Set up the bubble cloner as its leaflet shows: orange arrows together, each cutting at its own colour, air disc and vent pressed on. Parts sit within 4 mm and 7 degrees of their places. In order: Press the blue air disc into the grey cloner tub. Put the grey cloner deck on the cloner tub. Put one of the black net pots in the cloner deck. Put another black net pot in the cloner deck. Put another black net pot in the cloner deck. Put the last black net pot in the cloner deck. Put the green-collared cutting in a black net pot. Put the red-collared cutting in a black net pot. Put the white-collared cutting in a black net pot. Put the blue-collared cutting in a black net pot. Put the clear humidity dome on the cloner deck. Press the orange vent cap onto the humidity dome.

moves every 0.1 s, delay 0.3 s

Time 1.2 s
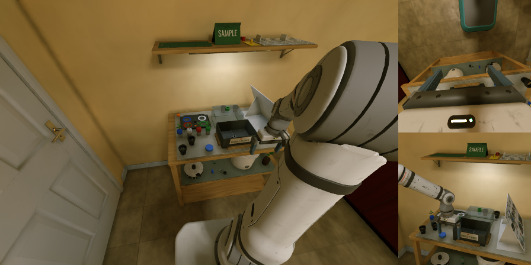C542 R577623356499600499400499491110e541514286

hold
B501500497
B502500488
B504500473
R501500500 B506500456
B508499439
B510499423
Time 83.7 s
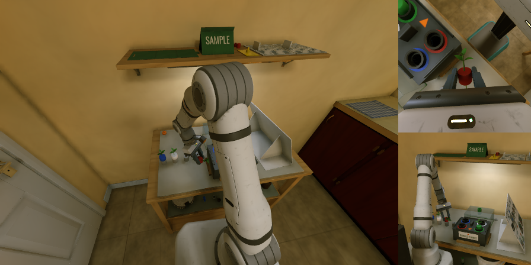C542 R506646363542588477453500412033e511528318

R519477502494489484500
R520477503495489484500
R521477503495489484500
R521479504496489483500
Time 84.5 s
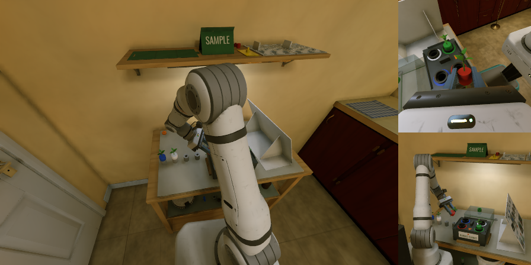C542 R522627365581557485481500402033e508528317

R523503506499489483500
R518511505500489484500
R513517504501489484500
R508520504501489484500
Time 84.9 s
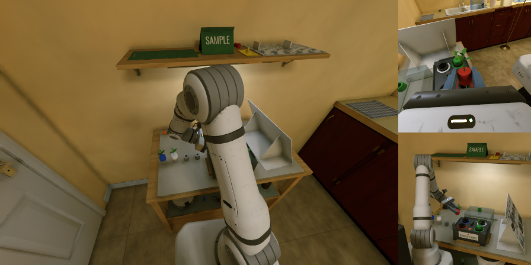C542 R532624367593537497497500400033e507529319

R505521503502490484500
R502519503502491486500
R501513501501494491500
hold
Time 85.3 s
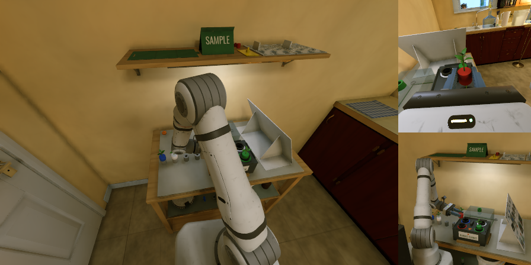C542 R536632369598515512512500401033e500538328

hold
hold
hold
R502510500
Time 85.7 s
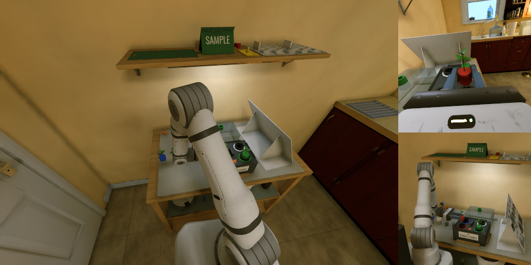C542 R537635369598507517517500401033e496543332

R503521500
R503529500
R501529500
R500524500
R500517500
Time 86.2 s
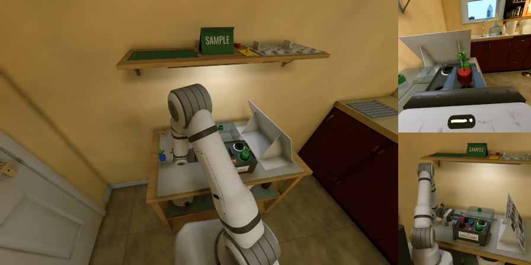C542 R537640369598507517517500401033e494548336

R500508500
hold
R500500500
hold
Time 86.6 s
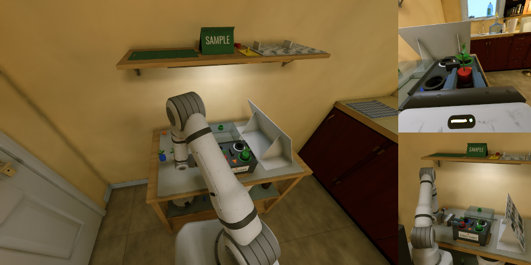C542 R538649369598507517517500401033e491554340

hold
R500500500500500500523
hold
hold
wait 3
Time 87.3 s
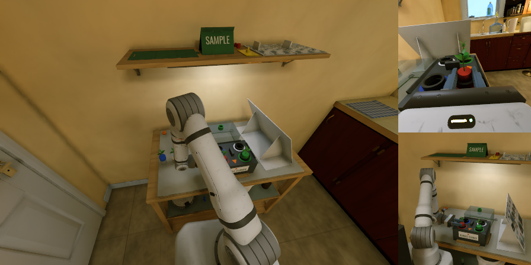C542 R537649369598507517517500401037e491554341

hold
hold
hold
hold
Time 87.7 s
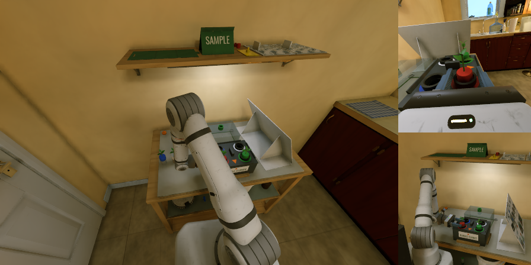C542 R537649369598507517517500401056e491554340

R494498499
R482494496
R474490495
R474487494500500501500
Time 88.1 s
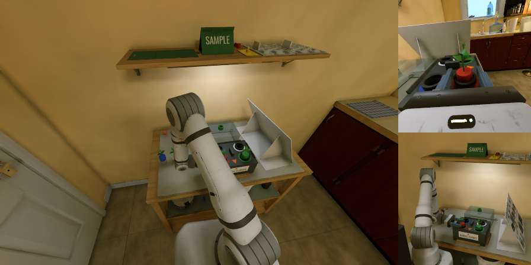C542 R537649369598507517517500401056e491554340

R476486494499500505500
R475484492498500512500
R471483490497500517500
R468484489497500519500
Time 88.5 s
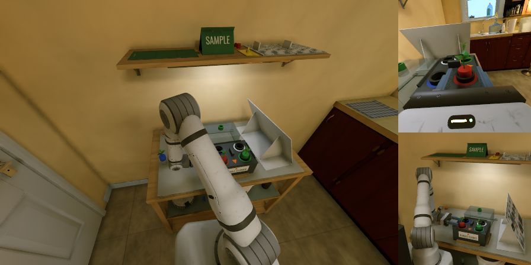C542 R528645367598508517517500401056e487550334

R465486490496500520500
R463487492496500520500
R462487494496500521500
R462488497496500521500
